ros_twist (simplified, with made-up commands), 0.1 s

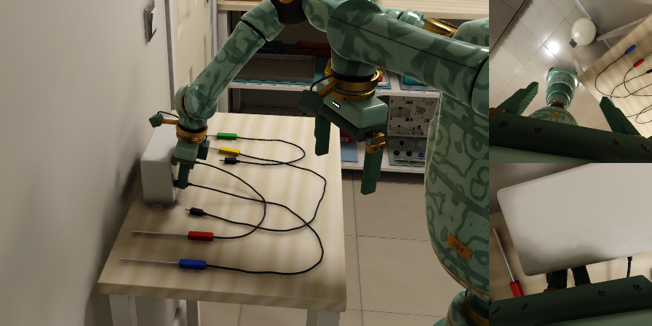R 473 -537 50, 15 -10 -98, -55 -84 0, 12. L 412 -21 364, 0 0 -100, 0 -100 0, 110. Base. Camera 924 642 878, -39 -75 -53, -89 46 1

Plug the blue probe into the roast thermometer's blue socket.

right_twist: {linear: {x: 0.006, y: -0.005, z: -0.001}, angular: {x: -0.02, y: 0.01, z: -0.02}}
right_gripper: {position: 0.028}
left_twist: {linear: {x: 0.000, y: 0.000, z: 0.000}, angular: {x: 0.00, y: 0.00, z: 0.00}}
left_gripper: {position: 0.110}
cmd_vel: {linear: {x: 0.000, y: 0.000}, angular: {z: 0.00}}
